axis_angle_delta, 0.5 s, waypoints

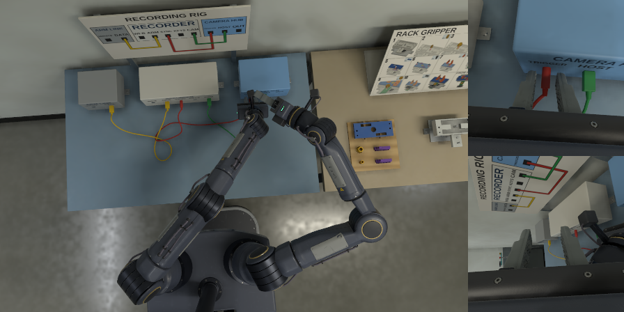R 601 -235 317, 64 68 -36, -3 -44 -90, 37. L 664 -219 56, 63 -2 -78, -2 -100 0, 25. Base. Camera 302 -122 1378, 11 -1 -99, -10 -100 0

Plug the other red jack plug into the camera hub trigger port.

right position: -4.7 -10.9 -0.1; rotation: 0.39 0.51 0.77 0.2; gripper: 5.0
left position: -6.1 0.1 4.9; rotation: 0.50 -0.36 -0.79 0.1; gripper: 5.0
